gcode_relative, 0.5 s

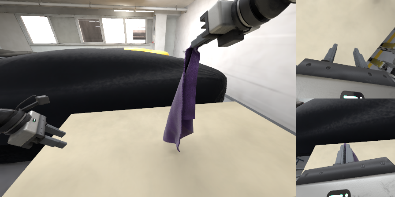R 453 -238 736, 90 10 -43, 11 -99 0, 4. L 451 241 426, 22 -45 -87, -90 -44 0, 50. Base. Head -12 29. Camera 129 -18 739, 86 -18 -48, -20 -98 0

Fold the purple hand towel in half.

T1 G91 G1 X25.8 Y24.5 Z10.8 A0.0 B-0.3 C-2.0 S3.6
T2 G91 G1 X-12.9 Y-45.7 Z-5.9 A-8.2 B-6.3 C5.1 S52.8
